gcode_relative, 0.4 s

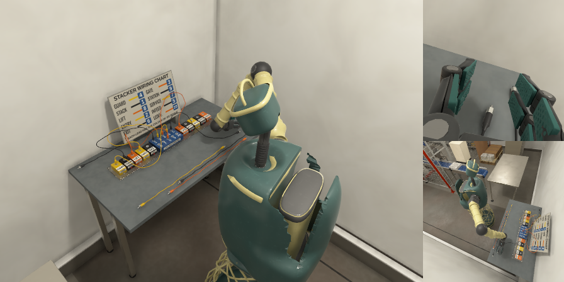R 558 -760 943, -15 -92 -36, -99 15 1, 60. Base. Camera -263 829 2212, 42 -65 -63, -83 -55 1

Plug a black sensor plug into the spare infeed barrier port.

G91 G1 X-7.7 Y4.2 Z-28.0 A0.0 B0.0 C-5.7 S21.7
